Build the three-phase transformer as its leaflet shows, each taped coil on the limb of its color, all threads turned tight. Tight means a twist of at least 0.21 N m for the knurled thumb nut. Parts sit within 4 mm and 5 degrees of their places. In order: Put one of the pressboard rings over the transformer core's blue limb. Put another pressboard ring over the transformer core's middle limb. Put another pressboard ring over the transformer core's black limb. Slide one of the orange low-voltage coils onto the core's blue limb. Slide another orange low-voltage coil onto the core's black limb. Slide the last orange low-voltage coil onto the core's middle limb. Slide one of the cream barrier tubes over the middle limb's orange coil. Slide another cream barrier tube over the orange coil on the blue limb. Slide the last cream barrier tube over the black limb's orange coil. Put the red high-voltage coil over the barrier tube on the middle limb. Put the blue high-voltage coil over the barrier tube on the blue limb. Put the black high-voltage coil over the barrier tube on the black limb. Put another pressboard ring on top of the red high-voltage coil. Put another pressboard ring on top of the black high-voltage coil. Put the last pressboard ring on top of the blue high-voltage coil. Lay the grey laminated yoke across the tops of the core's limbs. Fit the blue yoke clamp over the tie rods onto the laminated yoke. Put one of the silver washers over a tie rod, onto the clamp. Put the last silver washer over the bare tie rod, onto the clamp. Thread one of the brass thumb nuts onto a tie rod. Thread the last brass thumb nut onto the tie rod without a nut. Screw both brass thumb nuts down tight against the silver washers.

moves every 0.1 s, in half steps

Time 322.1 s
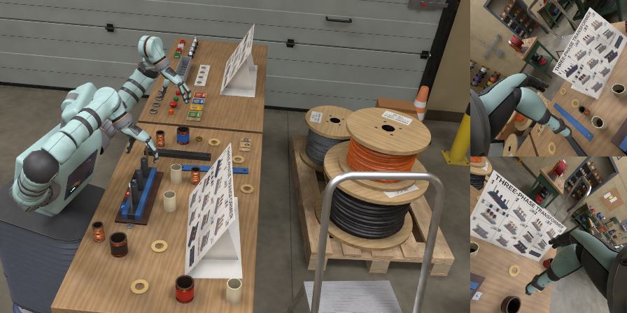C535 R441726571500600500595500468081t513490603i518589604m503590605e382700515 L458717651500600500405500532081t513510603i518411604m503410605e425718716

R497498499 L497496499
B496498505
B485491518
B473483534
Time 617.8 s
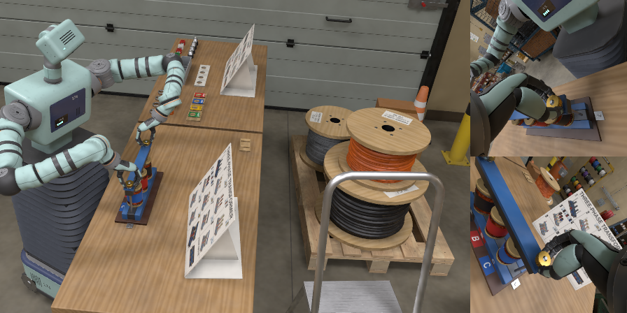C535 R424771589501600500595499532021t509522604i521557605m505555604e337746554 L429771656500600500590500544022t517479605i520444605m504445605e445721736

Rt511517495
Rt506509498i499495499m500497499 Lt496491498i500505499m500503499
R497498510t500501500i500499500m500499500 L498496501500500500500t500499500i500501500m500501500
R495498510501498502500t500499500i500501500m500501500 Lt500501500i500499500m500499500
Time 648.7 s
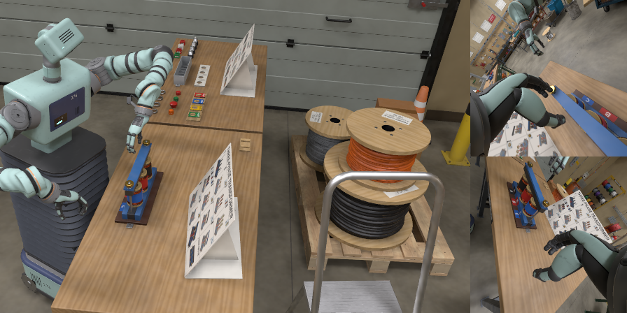C535 R389763538500600500583500556042t513513605i520566605m506567606e305733550 L426749617500600500526500596050t513492604i521429605m505430605e439703712

done
